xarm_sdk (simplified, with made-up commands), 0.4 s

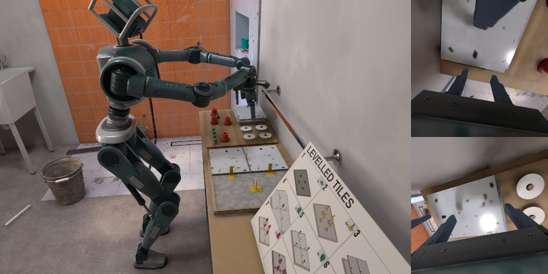R 603 17 68, 13 14 -98, -3 -99 -15, 110. L 586 170 56, 1 -1 -100, -100 0 -1, 52. Base. Camera 323 -1336 635, 3 89 -46, 100 -6 -5
right.set_servo_cartesian([602.9, 16.7, 67.5, -171.4, -6.9, -3.0])
right.set_gripper_position(850)
left.set_servo_cartesian([586.4, 170.0, 55.9, -179.5, -0.6, -89.9])
left.set_gripper_position(399)
base.move(0.0, 0.0, 0.0)

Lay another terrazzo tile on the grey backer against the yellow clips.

right.set_servo_cartesian([604.7, 29.6, 55.4, -171.4, -7.1, -3.0])
left.set_servo_cartesian([587.6, 157.1, 45.8, -179.4, -0.5, -90.5])
base.move(0.0, -0.1, 0.0)
